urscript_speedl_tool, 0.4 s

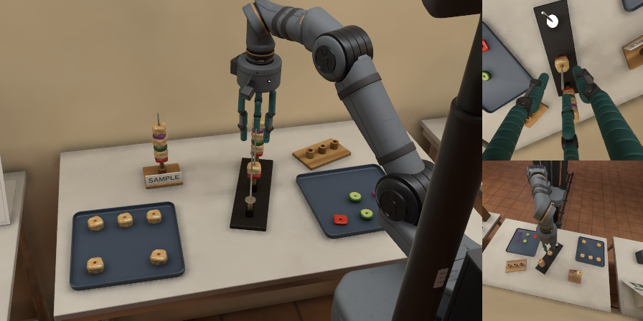R 52 745 1156, -1 100 2, -91 0 -41, 47. Base. Camera 939, 1 58 81, 100 -2 0

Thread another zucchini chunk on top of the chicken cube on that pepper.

speedl(in_tool([0.072, -0.134, -0.058, -0.01, 0.01, 0.00]), a=5)
rq_move(161)
set_base([0.000, 0.000, 0.000])
